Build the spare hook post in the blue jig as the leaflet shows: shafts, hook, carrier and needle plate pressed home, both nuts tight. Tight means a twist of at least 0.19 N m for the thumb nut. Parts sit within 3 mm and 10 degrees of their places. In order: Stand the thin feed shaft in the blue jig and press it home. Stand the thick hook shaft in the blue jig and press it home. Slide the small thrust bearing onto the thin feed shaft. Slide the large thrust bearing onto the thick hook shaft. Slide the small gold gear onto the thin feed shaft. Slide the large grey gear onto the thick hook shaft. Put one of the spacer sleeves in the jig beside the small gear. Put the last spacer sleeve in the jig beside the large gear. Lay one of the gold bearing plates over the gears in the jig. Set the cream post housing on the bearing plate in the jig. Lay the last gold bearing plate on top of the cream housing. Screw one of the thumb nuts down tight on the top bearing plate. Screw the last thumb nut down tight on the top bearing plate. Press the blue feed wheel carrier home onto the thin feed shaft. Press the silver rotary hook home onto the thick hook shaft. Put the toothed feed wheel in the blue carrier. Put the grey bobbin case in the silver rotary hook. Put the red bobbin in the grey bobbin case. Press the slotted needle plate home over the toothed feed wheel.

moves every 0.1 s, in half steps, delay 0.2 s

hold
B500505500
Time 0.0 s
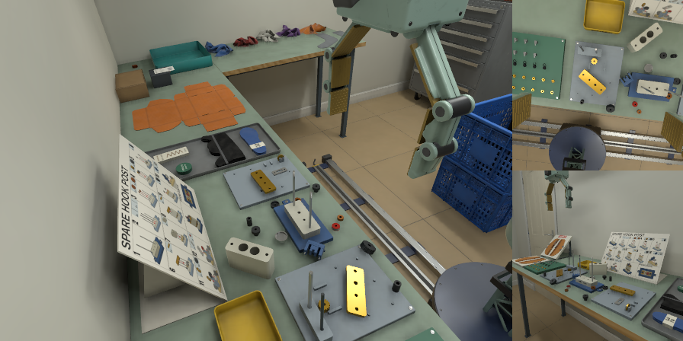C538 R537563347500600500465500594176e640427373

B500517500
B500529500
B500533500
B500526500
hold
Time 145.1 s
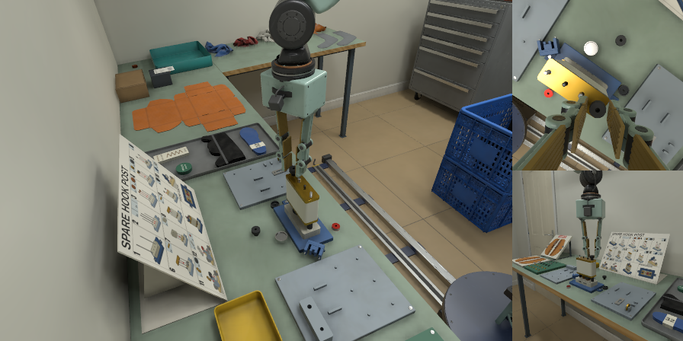C538 R514618408500600500416500554031e601455395

R500498500500418500500
R499500501500418500500
R500500500500418500500
R500500500500418500500
R500500500500420500500
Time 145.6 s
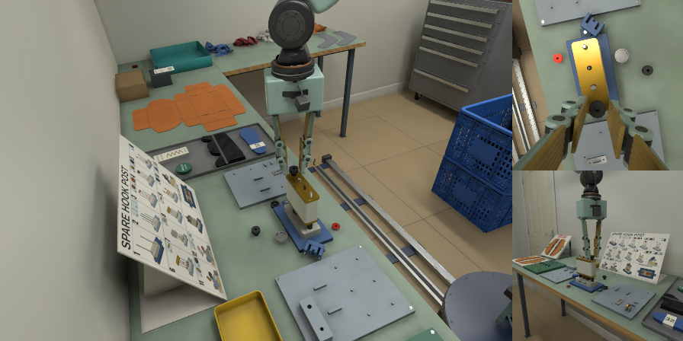C538 R514619408500600500402500482031e601455395

R500500500500420500500
R500500500500436500500
R500500500500468500500
hold
hold
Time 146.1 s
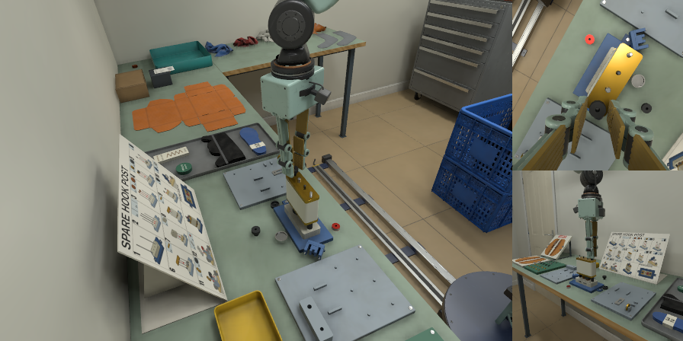C538 R514619408500600500433500425031e601455395

R500500500500500500469
hold
hold
hold
hold
hold
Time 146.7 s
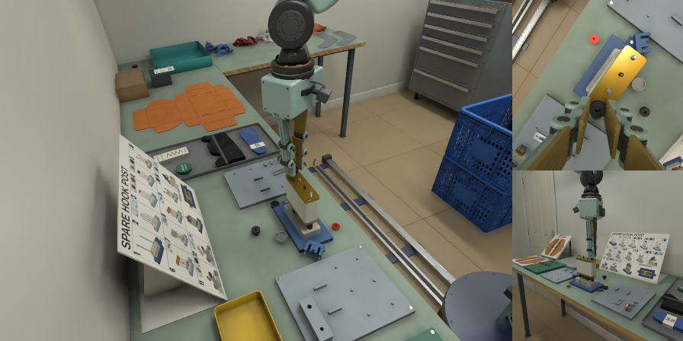C538 R514619408500600500434500425023e601455395

R500500500500506500500
R500500500500534500500
R500500500500564500500
R500500500500580500500
R500500500500582500500
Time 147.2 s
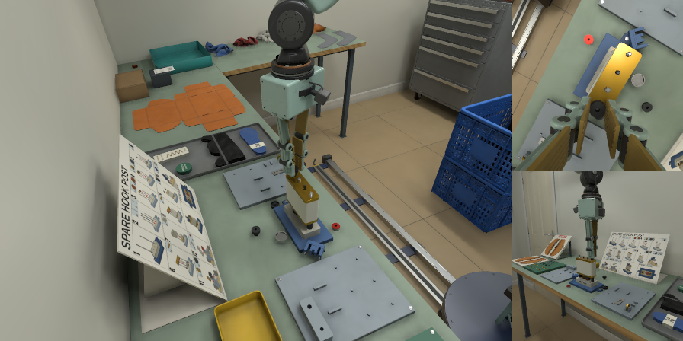C538 R514619408500600500418500443022e601455395

R500500500500582500500
R500500500500582500500
R500500500500582500500
R500500500500580500500
R500500500500580500500
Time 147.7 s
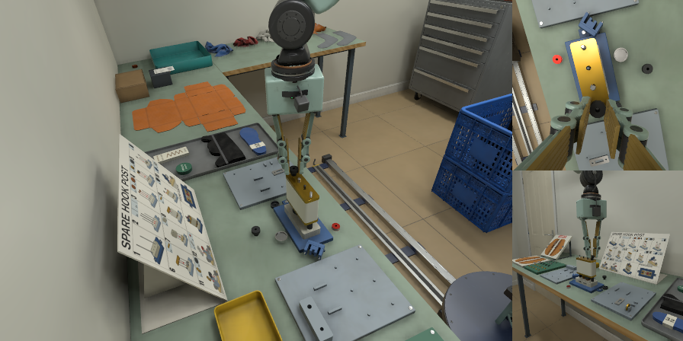C538 R514619408500600500401500515022e601455395

R500500500500582500500
R500500500500582500500
R500500500500582500500
R500500500500582500500
R500500500500582500500
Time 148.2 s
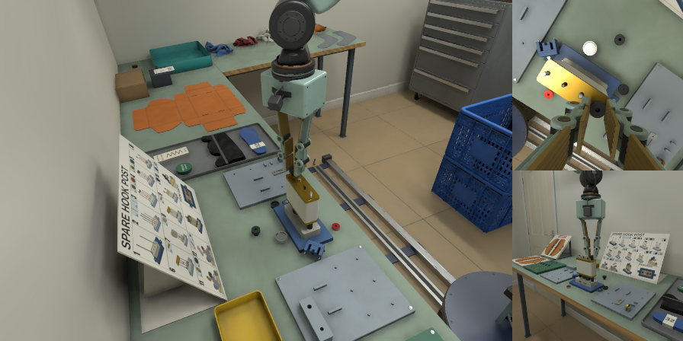C538 R514619408500600500438500579022e601455395

R500500500500582500500
R500500500500582500500
R500500500500582500500
R500500500500582500500
R500500500500582500500
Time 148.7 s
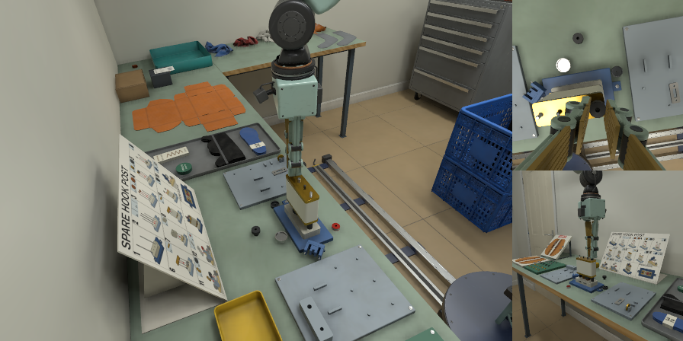C538 R514619408500600500509500600022e601455395

R500500500500580500500
R500500500499580501500
R500500500499582501500
R500500500500582500500
R499500501500582500500
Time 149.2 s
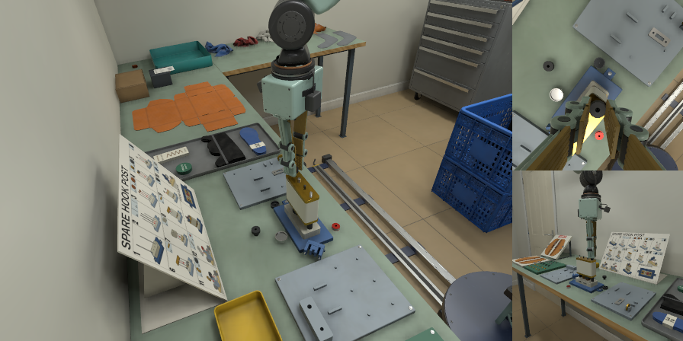C538 R514619408500600500575500566022e601455395

R500500500500582500500
R500500500500580500500
R500500500500582500500
R500500500500582500500
R500500500500582500500
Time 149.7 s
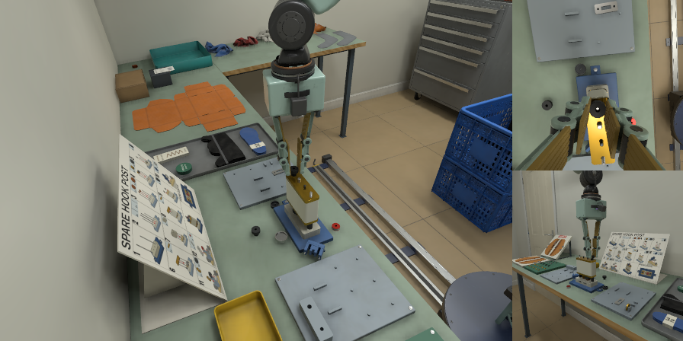C538 R514619408500600500600500497022e601456395

R500500500500582500500
R501500501500582500500
R501500501500580500500
R501500501500582500500
R500500500500582500500
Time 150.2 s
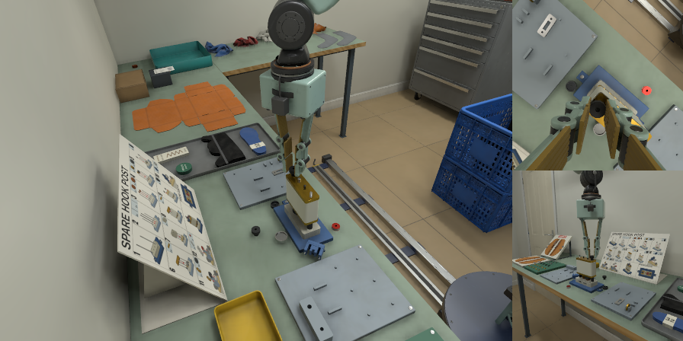C538 R514619408500600500571500429022e601456395

R500500500500582500500
R500500500500580500500
R501500501500560500500
R501500501500528500500
R500500500500506500500
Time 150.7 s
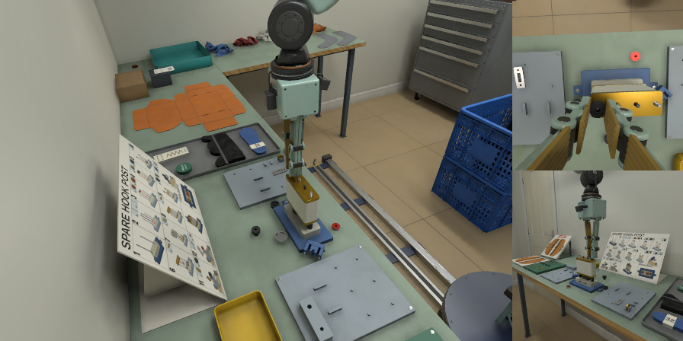C538 R514619408500600500509500400022e601456395

hold
R500500500500500500510
R500500500500500500509
hold
hold
hold
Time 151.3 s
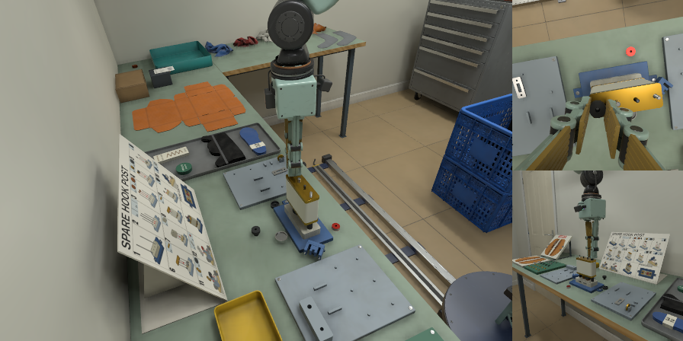C538 R514619408500600500506500400032e601456395

R500500500500478500500
R500500500500446500500
R500498500500424500500
R500498500500418500500
R500500500500418500500
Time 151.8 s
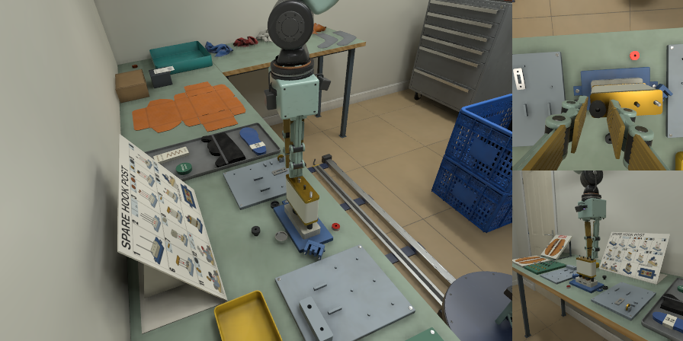C538 R514619408500600500531500405031e601456395

R500500500500420500500
R500500500500420500500
R500500500500418500500
R500500500500418500500
R500500500500418500500
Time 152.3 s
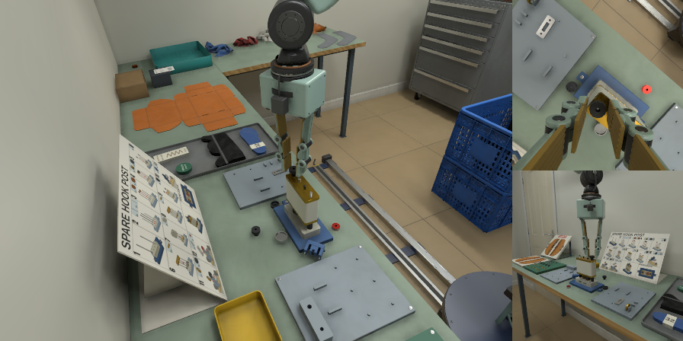C538 R514619408500600500587500451031e601456395

R500500500500420500500
R500500500500418500500
R500500500500418500500
R500500500500418500500
R500502500500418500500
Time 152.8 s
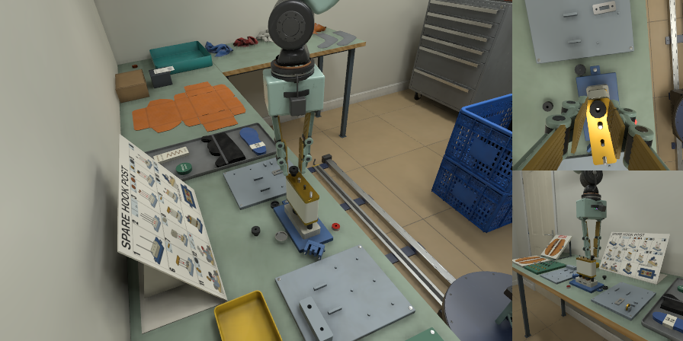C538 R514619408500600500597500525031e601455395

R500500500500418500500
R500500500500420500500
R500500500500420500500
R500500500500418500500
R500500500500418500500
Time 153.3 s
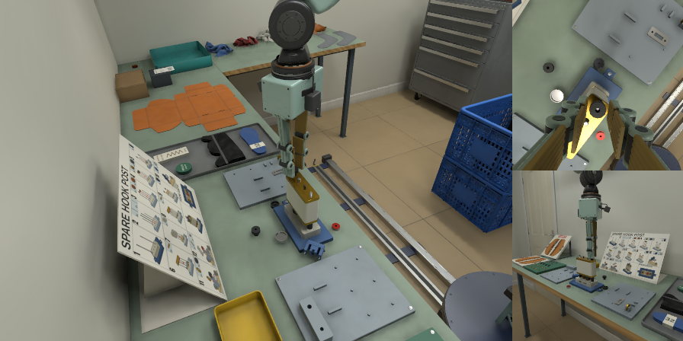C538 R514619408500600500554500584031e601455395

R500500500500418500500
R500500500500418500500
R501500501500418500500
R500500500500420500500
R500500500500418500500
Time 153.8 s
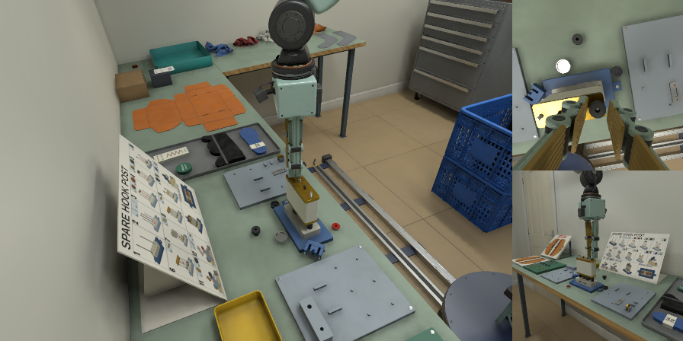C538 R514619408500600500481500598031e601455395

R500500500500418500500
R500500500500418500500
R500500500500418500500
R500500500501420501500
R500500500501420501500
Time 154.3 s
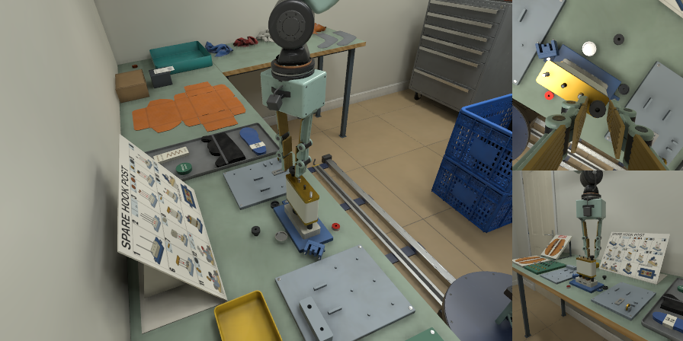C538 R514619408500600500419500558031e601456395

R500500500500418500500
R500500500500432500500
R500500500500466500500
hold
R500500500500500500500
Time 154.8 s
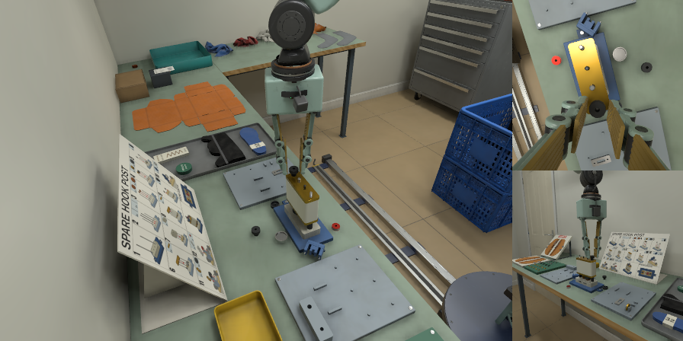C538 R514619408500600500400500495031e601455395

hold
hold
R500500500500500500469
hold
hold
hold
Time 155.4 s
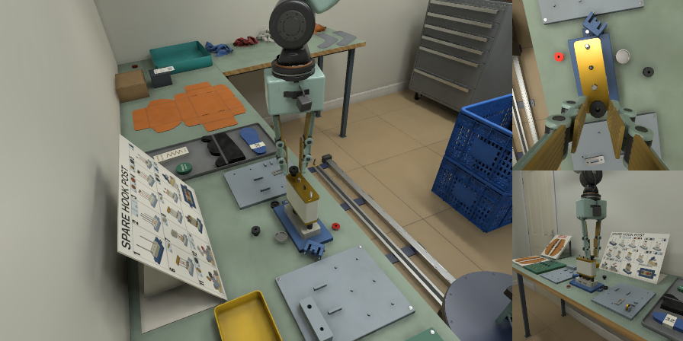C538 R514619408500600500400500494023e601455395

hold
hold
R500500500500516500500
R500500500500548500500
R500500500500574500500
R500500500500584500500
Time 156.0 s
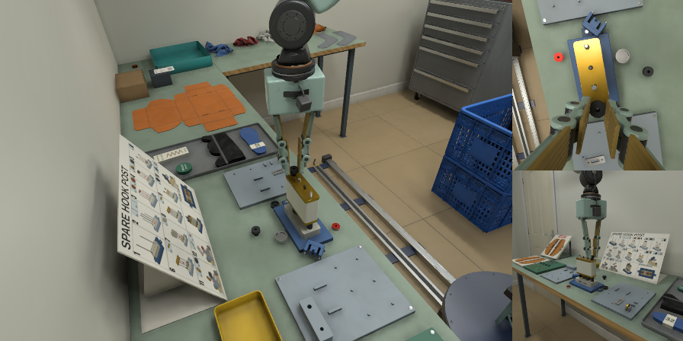C538 R514619408500600500400500502022e601455395

R500500500500584500500
R500500500500584500500
R500500500500584500500
R500500500500584500500
R500500500500584500500
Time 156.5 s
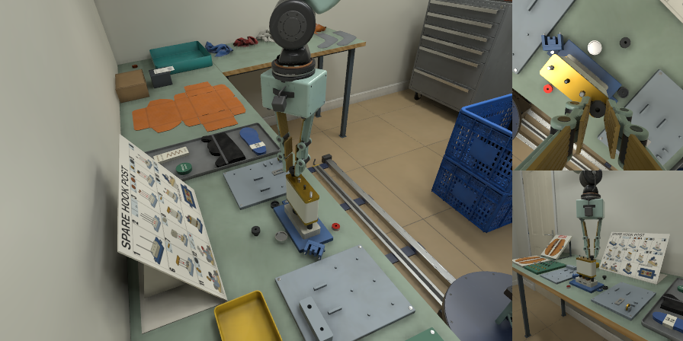C538 R514619408500600500430499571022e601455395

R500500500500582500500
R500500500500582500500
R500502500499584501500
R500502500499584501500
R500502500500584500500
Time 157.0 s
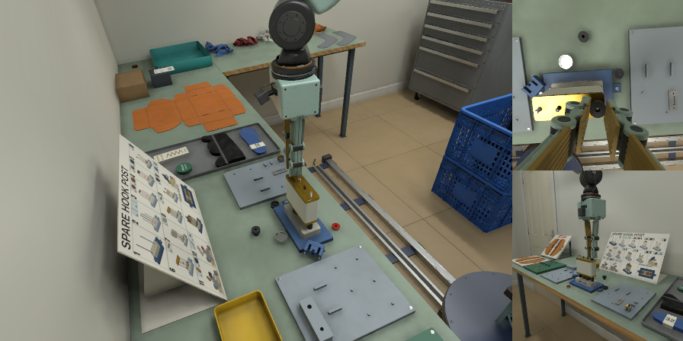C538 R514619408500600501499499600022e601455395

R500502500499584499500
R500502500500584500500
R500502500500584500500
R500502500500584500500
R500502500499584501500
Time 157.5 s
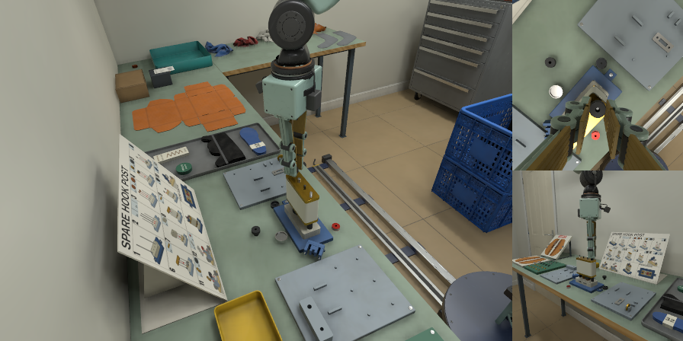C538 R514619408500600501569500572022e601455395

R500502500499582501500
R500502500500570500500
R500502500500562500500
R500500500500558500500
R500500500500550500500
